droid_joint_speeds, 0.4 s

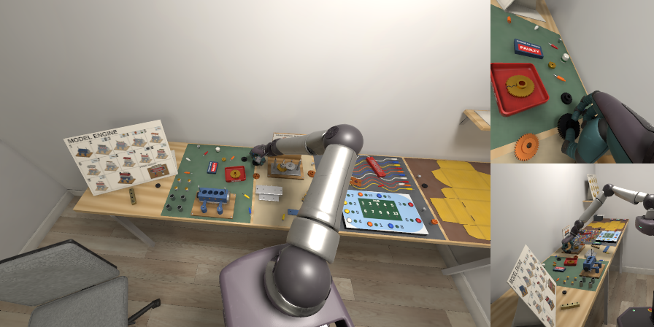R joints 41 76 36 76 -6 11 -58, 662 -103 44, 3 1 -100, 90 44 3, 6, tips 18 31 106, 18 61 108, 7 44 64, -10 41 58, -21 41 52. Torso joints 858. Base. Camera 17 133 878, 61 -16 -78, -25 -97 0

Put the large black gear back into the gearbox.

[0.35, -0.27, 0.13, 0.17, 0.00, 0.25, -0.09, 1.00, 0.000, 0.000, 0.000, 0.000, 0.000, 0.000, 0.000, 0.003, -0.004, -0.002, 0.002, -0.002, 0.000, 0.000, 0.000, 0.000, 0.000, 0.000, 0.000]
